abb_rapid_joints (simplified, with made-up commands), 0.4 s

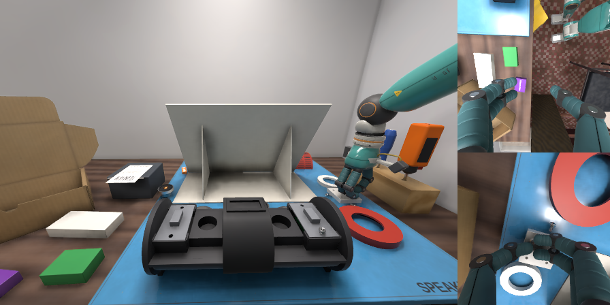R joints 94 63 -122 68 -58 53 87, 519 -424 827, -1 0 -100, -21 98 0, 0, tips 0 -10 129, 12 8 131, -12 6 129. L joints 84 82 -71 126 -82 84 -127, 359 260 985, 0 0 -100, -99 15 0, 53, tips 0 36 146, 12 -35 146, -12 -34 147. Torso joints 485. Base. Head -9 19. Camera 200 -15 1084, 93 -15 -32, -16 -99 0
T_ROB_R: MoveAbsJ [93.8,63.3,-122.2,68.3,-57.7,53.0,87.4], v10, fine, tool0;
T_ROB_R: g_MoveTo 0.0;
T_ROB_R: Set_thumb [0.0,-9.8,129.2];
T_ROB_R: Set_index [11.5,8.0,130.9];
T_ROB_R: Set_middle [-11.5,6.0,129.5];
T_ROB_L: MoveAbsJ [83.8,82.2,-71.1,125.8,-82.5,83.9,-126.7], v10, fine, tool0;
T_ROB_L: g_MoveTo 53.0;
T_ROB_L: Set_thumb [0.0,35.6,145.5];
T_ROB_L: Set_index [11.5,-34.6,146.3];
T_ROB_L: Set_middle [-11.5,-34.4,146.8];
Set_torso [485.0];
Set_base [0.0,0.0,0.0];
Set_head [-9.4,18.8];

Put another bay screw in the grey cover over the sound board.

T_ROB_R: MoveAbsJ [94.2,63.6,-122.2,68.6,-57.8,53.4,87.5], v20, fine, tool0;
T_ROB_R: Set_thumb [0.0,-7.8,128.2];
T_ROB_R: Set_index [11.5,5.0,129.6];
T_ROB_R: Set_middle [-11.5,5.7,129.5];
T_ROB_L: g_MoveTo 53.3;
T_ROB_L: Set_thumb [0.0,35.3,145.6];
T_ROB_L: Set_index [11.5,-34.0,146.4];
T_ROB_L: Set_middle [-11.5,-34.3,146.8];
